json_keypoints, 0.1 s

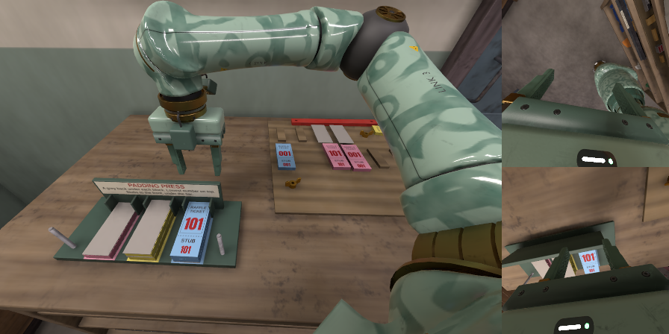R 491 -139 129, 1 0 -100, -63 -77 -1, 62. L 320 404 58, 0 0 -100, 0 -100 0, 110. Base. Head -37 41. Camera 200 -50 385, 60 -45 -66, -60 -80 0
{"right": {"points": [489.5, -139.5, 248.9, 516.8, -107.4, 129.3, 464.8, -170.9, 128.5]}, "left": {"points": [320.5, 404.0, 178.0, 320.1, 338.6, 58.3, 320.2, 468.6, 57.8]}, "base": [0.0, 0.0, 0.000], "head": [-0.643, 0.724]}

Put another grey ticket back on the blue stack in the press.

{"right": {"points": [493.3, -194.4, 247.4, 520.4, -163.2, 127.5, 468.3, -226.7, 127.3]}, "left": {"points": [320.4, 403.7, 178.2, 319.9, 338.5, 58.4, 319.9, 468.5, 58.1]}, "base": [-0.1, -0.1, 0.000]}
